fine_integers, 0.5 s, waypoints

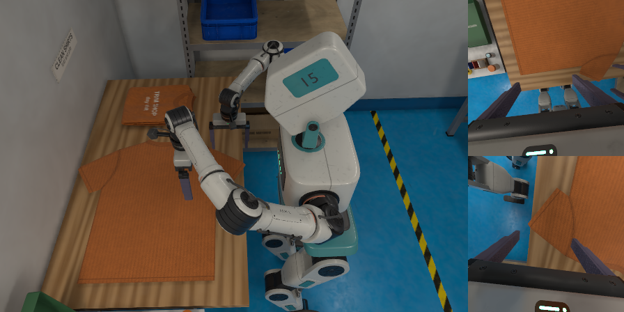R 318 -296 890, 1 2 -100, 100 2 1, 128. L 437 57 1131, 0 0 -100, 0 -100 0, 128. Base. Camera 283 761 2071, 1 -64 -76, -100 1 -2
31786,-29595,89041,-21999,-22375,-373,12800,43669,5743,113149,31412,-5,3,12800,0,0,0

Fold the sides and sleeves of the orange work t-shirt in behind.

30080,-28730,88807,-22089,-22274,-10,12800,43696,5723,113091,31411,1,-2,12800,-3,-2,-1
